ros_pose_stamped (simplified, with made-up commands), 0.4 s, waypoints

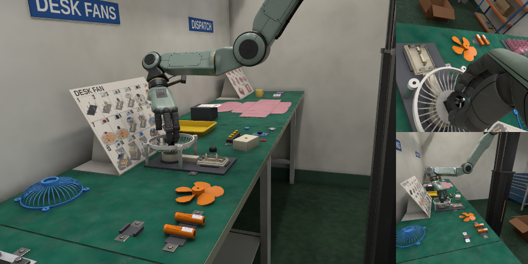R 554 96 890, 0 0 -100, -58 81 0, 34, tips 20 28 149, 31 81 150, 8 82 149, -13 51 67. Base. Camera 88 969 1156, 38 -89 -25, -93 -37 -6
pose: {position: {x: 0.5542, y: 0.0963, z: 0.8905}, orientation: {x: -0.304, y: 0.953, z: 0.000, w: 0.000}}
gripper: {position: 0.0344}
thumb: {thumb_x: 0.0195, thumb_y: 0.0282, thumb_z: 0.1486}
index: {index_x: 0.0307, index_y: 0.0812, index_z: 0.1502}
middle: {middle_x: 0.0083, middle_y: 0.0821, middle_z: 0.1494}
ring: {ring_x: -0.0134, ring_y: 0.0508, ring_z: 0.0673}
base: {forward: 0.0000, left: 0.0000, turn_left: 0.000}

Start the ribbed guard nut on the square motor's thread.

pose: {position: {x: 0.5542, y: 0.0963, z: 0.8785}, orientation: {x: -0.303, y: 0.953, z: 0.000, w: 0.001}}
gripper: {position: 0.0201}
thumb: {thumb_x: 0.0207, thumb_y: 0.0414, thumb_z: 0.1459}
index: {index_x: 0.0299, index_y: 0.0748, index_z: 0.1480}
middle: {middle_x: 0.0075, middle_y: 0.0767, middle_z: 0.1478}
